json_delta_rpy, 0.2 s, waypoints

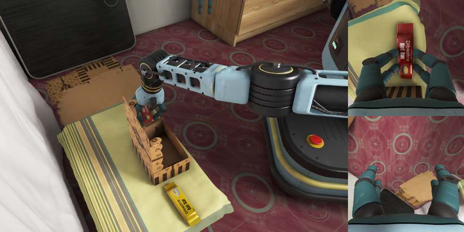R 480 -441 386, 0 0 -100, 0 100 0, 112, tips 19 -66 131, 19 66 131, -19 66 131, -19 -66 131. L 648 38 221, 20 -11 -97, -91 -38 -14, 26, tips 19 20 131, 19 -22 131, -19 -23 131, -19 23 131. Camera 499 608 841, 7 -67 -74, -99 -10 0

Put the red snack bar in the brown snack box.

{"right": {"position": {"x": -0.2, "y": 0.6, "z": 0.7}, "rotation": {"roll": -0.1, "pitch": 0.0, "yaw": 0.0}}, "left": {"position": {"x": 0.2, "y": 0.4, "z": -1.4}, "rotation": {"roll": 0.2, "pitch": 0.0, "yaw": 0.9}, "grip": 0.09, "thumb": {"thumb_x": 0.0, "thumb_y": -8.6, "thumb_z": -2.7}, "index": {"index_x": 0.0, "index_y": 14.6, "index_z": -4.9}, "middle": {"middle_x": 0.0, "middle_y": 15.6, "middle_z": -4.9}, "ring": {"ring_x": 0.0, "ring_y": -13.7, "ring_z": -3.8}}}
